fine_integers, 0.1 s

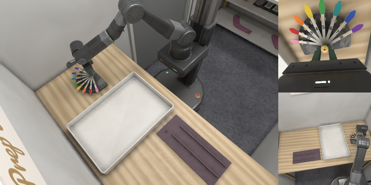R 636 -284 898, 0 0 -100, -15 -99 0, 24. Base. Camera 834 492 1864, -29 -39 -87, -73 68 -7
63580,-28398,89816,-31281,2325,-24,2429,0,0,0

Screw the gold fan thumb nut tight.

63571,-28485,89816,-31283,2221,-7,3929,-22,7,0
